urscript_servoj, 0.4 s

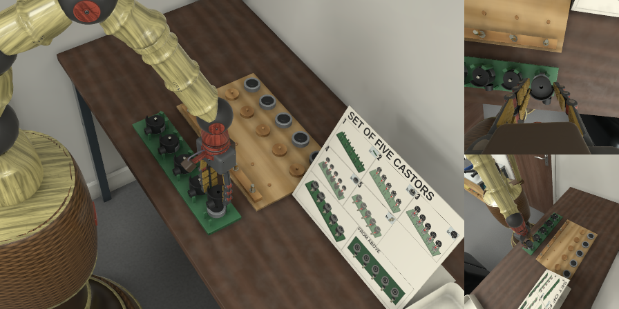R joints 6 14 39 100 0 26 -34, 513 -49 97, 0 0 -100, 46 -89 0, 54. Torso joints 259. Base. Camera 314 -1071 1491, 14 62 -77, 97 -23 -1
servoj([0.1038, 0.2507, 0.6763, 1.7521, 0.0076, 0.4554, -0.5855])
rq_move(150)
set_torso([0.259])
set_base([0.000, 0.000, 0.0000])

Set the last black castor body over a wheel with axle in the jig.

servoj([0.1097, 0.2615, 0.6923, 1.7563, 0.0004, 0.4282, -0.5856])
rq_move(168)
set_base([0.000, 0.000, -0.0001])
